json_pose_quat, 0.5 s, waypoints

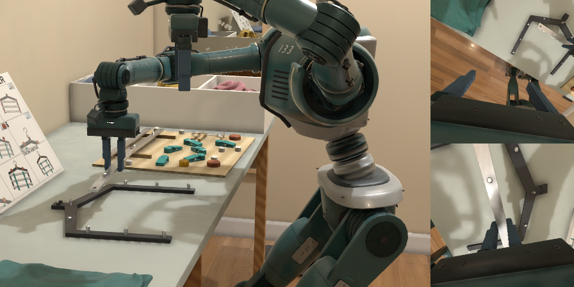R 509 41 99, 0 -1 -100, 97 -22 0, 19. L 371 330 346, 0 0 -100, 0 -100 0, 110. Base. Camera 451 1630 556, -11 -96 -25, -99 11 2
{"right": {"position": [0.509, 0.041, 0.099], "rotation": [0.004, 0.782, 0.623, -0.003], "gripper": 0.019}, "left": {"position": [0.371, 0.330, 0.346], "rotation": [0.000, -1.000, 0.000, 0.000], "gripper": 0.110}, "base": [0.000, 0.000, 0.000]}

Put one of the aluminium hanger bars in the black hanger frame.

{"right": {"position": [0.518, 0.077, 0.100], "rotation": [0.004, 0.782, 0.623, 0.001], "gripper": 0.010}}
